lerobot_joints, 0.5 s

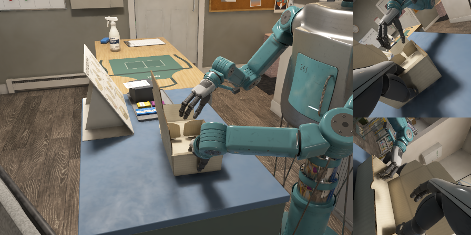R joints 25 25 -32 119 19 -57 0, 520 -97 965, 48 7 -88, 67 62 41, 70, tips 15 4 125, 21 89 125, 4 89 125. L joints 62 22 -58 56 97 -69 -72, 550 97 882, 0 -13 -99, -2 99 -13, 4, tips 15 -47 123, 22 -65 125, 4 -67 124. Torso joints 342. Base. Camera 808 801 1430, -23 -86 -45, -97 26 0
{"right_j1.pos": 25.2, "right_j2.pos": 25.4, "right_j3.pos": -31.5, "right_j4.pos": 118.5, "right_j5.pos": 19.2, "right_j6.pos": -57.0, "right_j7.pos": 0.4, "right_grip.pos": 73, "right_thumb_x.pos": 15.2, "right_thumb_y.pos": 4.1, "right_thumb_z.pos": 124.5, "right_index_x.pos": 21.4, "right_index_y.pos": 88.9, "right_index_z.pos": 125.2, "right_middle_x.pos": 4.1, "right_middle_y.pos": 89.0, "right_middle_z.pos": 125.3, "left_j1.pos": 62.3, "left_j2.pos": 21.7, "left_j3.pos": -57.8, "left_j4.pos": 56.0, "left_j5.pos": 96.9, "left_j6.pos": -68.8, "left_j7.pos": -72.0, "left_grip.pos": 4, "left_thumb_x.pos": 15.4, "left_thumb_y.pos": -47.0, "left_thumb_z.pos": 122.7, "left_index_x.pos": 21.9, "left_index_y.pos": -64.8, "left_index_z.pos": 124.8, "left_middle_x.pos": 4.0, "left_middle_y.pos": -66.9, "left_middle_z.pos": 123.6, "t1.pos": 341.7, "forward.pos": 0.0, "left.pos": 0.0, "turn_left.pos": 0.0}

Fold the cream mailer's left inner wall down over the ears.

{"right_j1.pos": 22.0, "right_j2.pos": 15.7, "right_j3.pos": -26.7, "right_j4.pos": 122.0, "right_j5.pos": 11.7, "right_j6.pos": -67.5, "right_j7.pos": 17.1, "right_grip.pos": 73, "right_thumb_x.pos": 15.4, "right_thumb_y.pos": 3.9, "right_thumb_z.pos": 124.2, "right_index_x.pos": 21.3, "right_index_y.pos": 89.1, "right_index_z.pos": 125.2, "right_middle_x.pos": 4.1, "right_middle_y.pos": 89.2, "right_middle_z.pos": 125.3, "left_j1.pos": 62.4, "left_j2.pos": 21.7, "left_j3.pos": -57.7, "left_j4.pos": 56.2, "left_j5.pos": 97.0, "left_j6.pos": -68.8, "left_j7.pos": -71.9, "left_grip.pos": 0, "left_thumb_x.pos": 18.1, "left_thumb_y.pos": -66.6, "left_thumb_z.pos": 112.5, "left_index_x.pos": 19.9, "left_index_y.pos": -48.9, "left_index_z.pos": 119.6, "left_middle_x.pos": 4.2, "left_middle_y.pos": -58.1, "left_middle_z.pos": 119.7, "t1.pos": 341.0, "forward.pos": 0.0, "left.pos": 0.0, "turn_left.pos": 0.0}
